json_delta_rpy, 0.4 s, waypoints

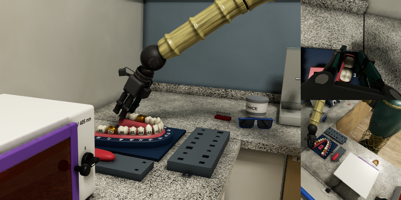R 979 -199 70, 50 10 -86, 19 -98 0, 36. Base. Camera 117 578 380, 67 -71 -23, -72 -69 2

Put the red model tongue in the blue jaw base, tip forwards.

{"arm": {"position": {"x": 0.3, "y": -0.2, "z": 7.8}, "rotation": {"roll": 0.2, "pitch": 0.1, "yaw": 0.0}}, "base": {"forward": 0.2, "left": 0.0, "turn_left": 0.0}}
